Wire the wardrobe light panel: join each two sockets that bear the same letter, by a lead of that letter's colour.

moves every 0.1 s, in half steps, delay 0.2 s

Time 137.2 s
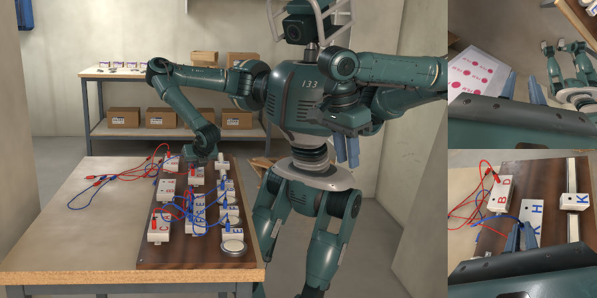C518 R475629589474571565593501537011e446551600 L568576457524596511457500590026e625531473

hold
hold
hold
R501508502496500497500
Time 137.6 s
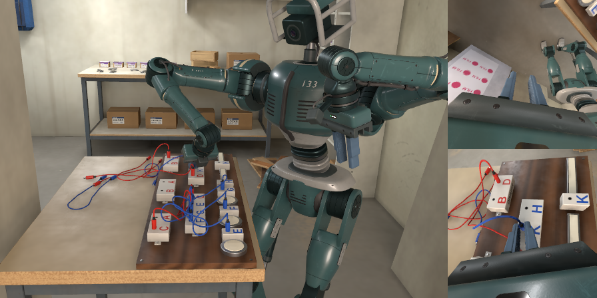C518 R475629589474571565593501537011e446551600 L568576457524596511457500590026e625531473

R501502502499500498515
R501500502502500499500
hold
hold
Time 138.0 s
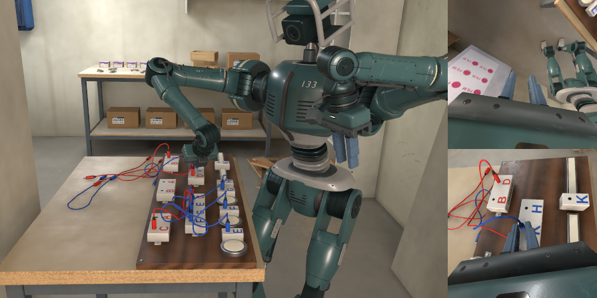C518 R475629590474571566593500537022e446551600 L568576457524596511457501590026e625531473

R499498498
R502486490
R505472484
R509452478
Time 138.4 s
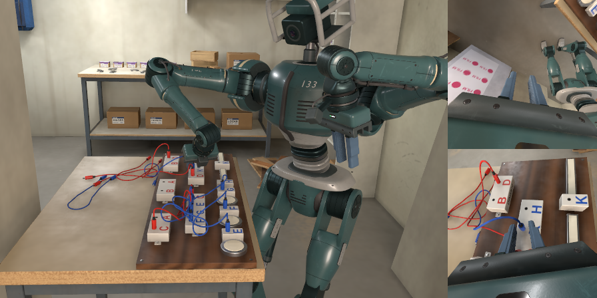C518 R475627589474571565593500537026e446550600 L568576457524596511457501590026e625531473

R510436475
R506420481
R504412489e512434516
R503420496e521428514
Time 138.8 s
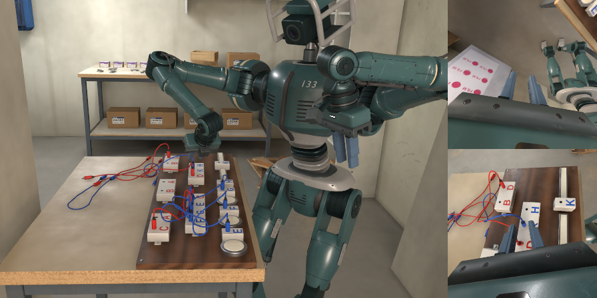C518 R477614584474571565593500537026e447543600 L568576457524596511457501590026e625531473

R501436497e516446514
R501454497e510468511
R501470497e512472505
R501484497
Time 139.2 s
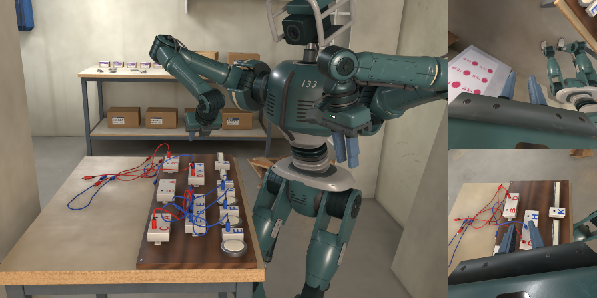C518 R478599583474571565593500537026e451530603 L568576457524596511457500590026e625531473

hold
hold
hold
hold
hold
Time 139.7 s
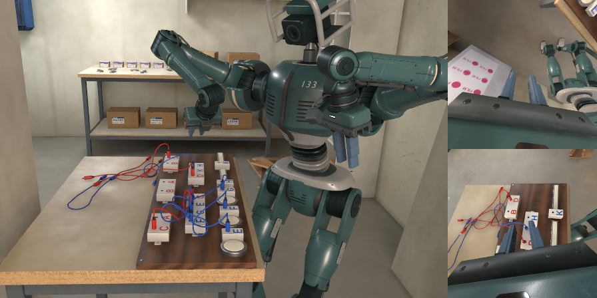C518 R478597583474571566593500537026e452528603 L568576457524596511457501590026e625531473

B501504495
B503510487
B504518478
B506524471
B507528465
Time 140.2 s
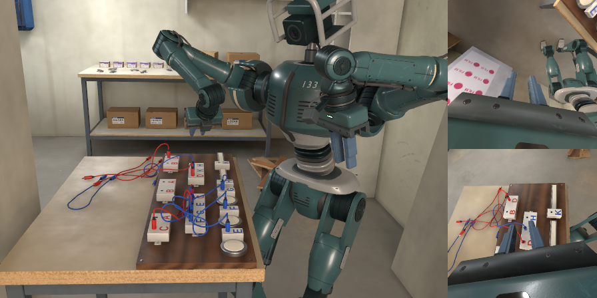C518 R480597583477571566594500533026e455528604 L565576454525596510460501592026e624531468

B508530462
B508532460
B509532461
B508529464
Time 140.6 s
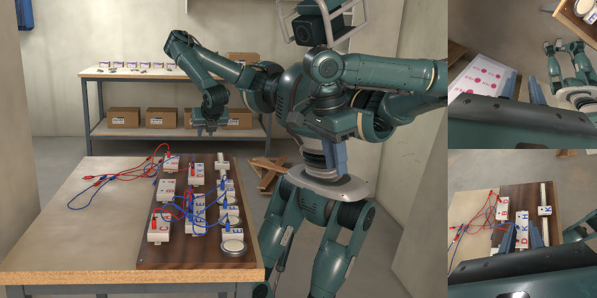C518 R487597582484571569597500522026e465528606 L557576444526596507471501596026e617531451

B507525468
B505519475
B503513483
B501506492
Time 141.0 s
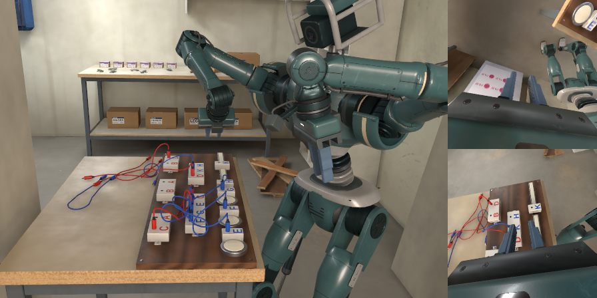C518 R494597580491571570599500513026e473528606 L549576436526596505480500598026e609531437

hold
hold
R483510515497506499500 B500500500
R465518528493514499500
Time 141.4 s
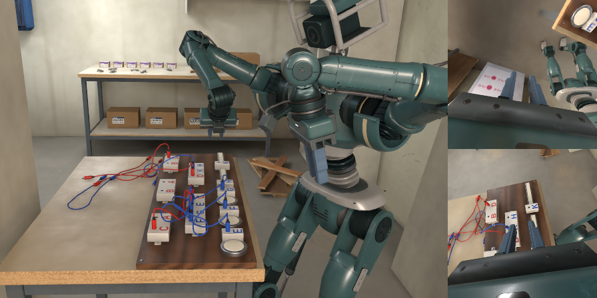C518 R494597581492571570599500511026e475528606 L548576435526596504482501598026e608531436

R455520536487528500500
R453520536483540502500
R460516531481544503500
R466512526480544505500
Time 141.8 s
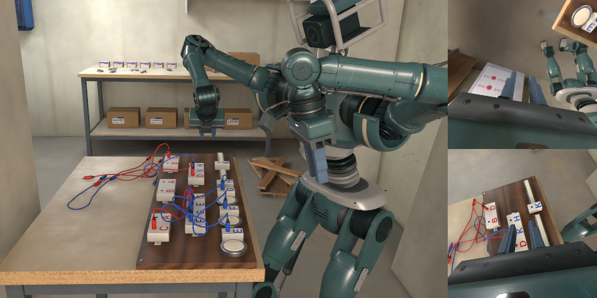C518 R486601588506577563600500490026e475534623 L548576435526596504482500598026e608531435

R466510526481544507500
R466510526479544508500
R466508526480544510500e531526567
R466506526483546511500
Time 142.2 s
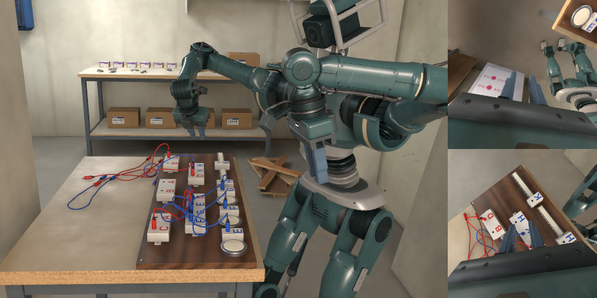C518 R478603593522587545590500457026e480542641 L548576435526596504482500598026e608531435

R466504526484546512500
R467504528485544514500e534548555
R467504528486544516500e536546549
R467502528488546517500e535540543
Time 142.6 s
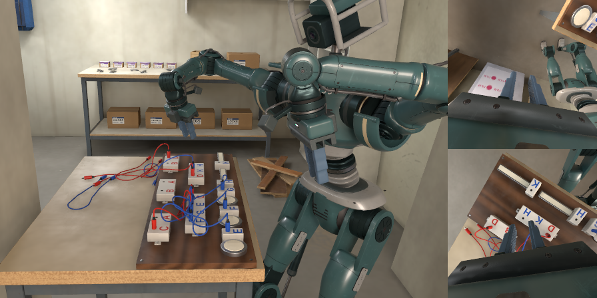C518 R470604599526594524570499429026e488550654 L548576435526596504482500598026e608531435

R467500528491544518500e532540538
R468502529491544518500
R468502529492544520500
R468500529495544521500
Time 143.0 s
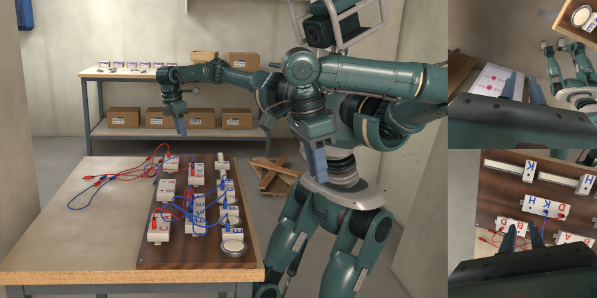C518 R463605606519598508541500409026e496559662 L548576435526596504482500598026e608531435

R468500529497546521500
R468500529497546521500
R470500530499544521500
R470500530502544521500
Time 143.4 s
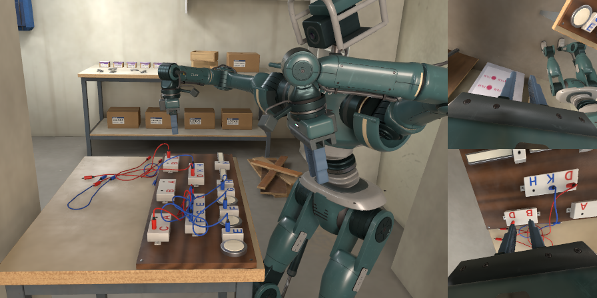C518 R456605612504600500507500400026e502566667 L548576435526596504482500598026e608531435

R469500528503544523500
R469502528503544521500
R470500530505544520500
R470500530510544520500
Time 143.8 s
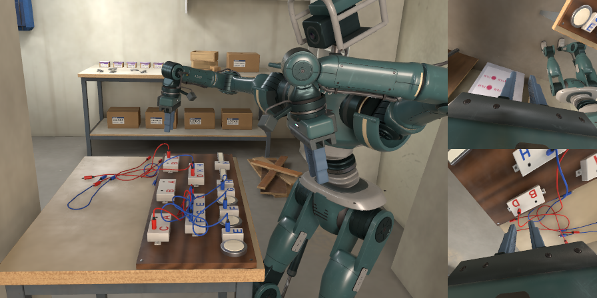C518 R449605619488599503473500404026e506569669 L548576435526596504482500598026e608531435

R472502529512544519500
R471502528512546519500
R471502528513546518500
R471502528514544515500
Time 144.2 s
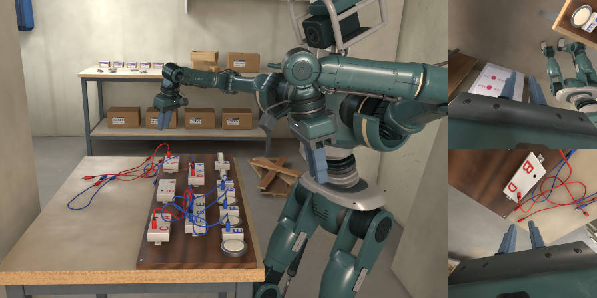C518 R443605625477596517441500419026e506568669 L548576435526596504482501598026e608531435

R473504527516544514500
R473506527516544514500
R475508526517544512500
R475510526519546511500
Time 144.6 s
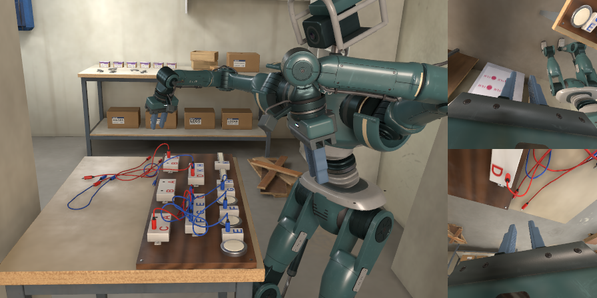C518 R436606632476590536417500444026e501564666 L548576435526596504482501598026e608531435

R476512523521546510500
R477518520521544507500
R480524519521544505500
R484530517520544504500
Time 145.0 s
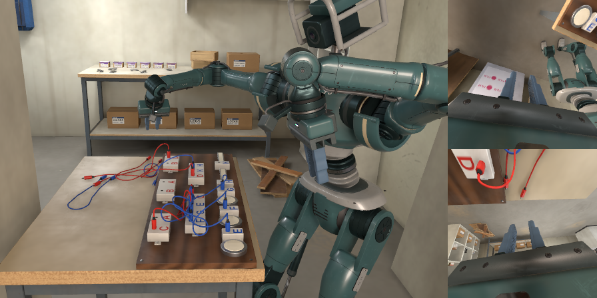C518 R431609637487582556403500477026e491558659 L548576435526596504482501598026e608531435

R487538513521544501500e448484436
R487548511520542499500
R490554507515532499500
R496558504509520500500
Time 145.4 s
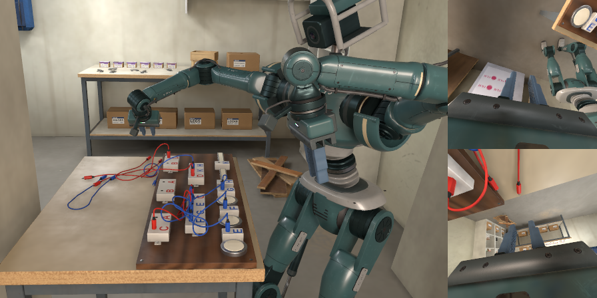C518 R428618640508572569401501511026e480555645 L548576435526596504482501598026e608531435

R499548503504510500500
R498534501
R500518500
hold
